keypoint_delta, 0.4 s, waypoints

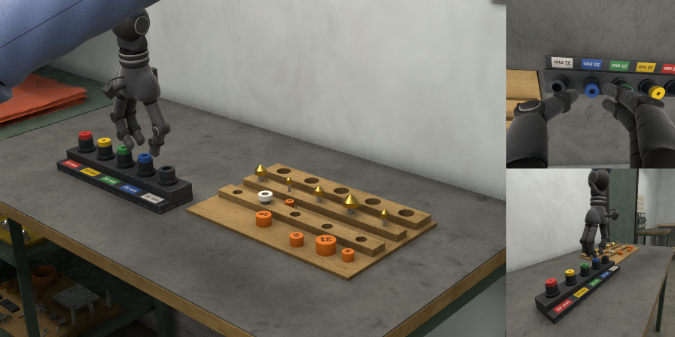R -257 638 1650, 0 100 8, -71 -6 70, 41, tips 0 -32 176, 15 30 177, -15 32 178. Camera 751, -2 39 92, 100 4 0

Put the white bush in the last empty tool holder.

R626493437500499492493499499t500498500i500503500m500501500
